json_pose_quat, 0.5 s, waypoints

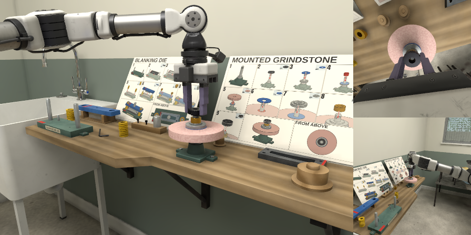R 841 -87 132, 1 -1 -100, 14 -99 1, 40. Base. Camera 377 -598 277, 60 77 -23, 79 -62 -2
{"arm": {"position": [0.841, -0.087, 0.132], "rotation": [0.004, 0.997, 0.072, 0.006], "gripper": 0.040}, "base": [0.000, 0.000, 0.000]}

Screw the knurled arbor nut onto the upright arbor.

{"arm": {"position": [0.839, -0.087, 0.131], "rotation": [0.002, 0.957, -0.290, 0.003], "gripper": 0.051}}
